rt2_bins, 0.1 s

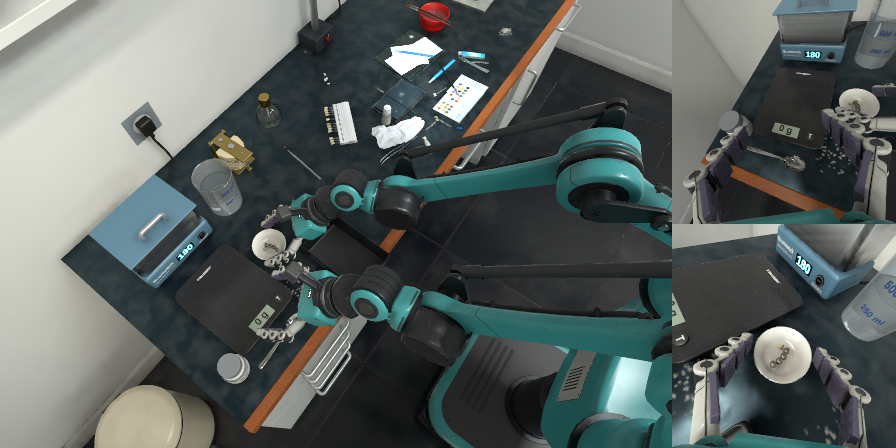R 803 198 31, 51 53 -67, 72 -69 0, 88. L 675 315 124, 68 35 -64, 45 -89 -1, 102. Camera 415 401 887, 30 -34 -89, -80 -60 -4

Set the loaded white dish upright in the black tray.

0 128 128 128 128 128 128 92 128 128 128 128 128 128 32
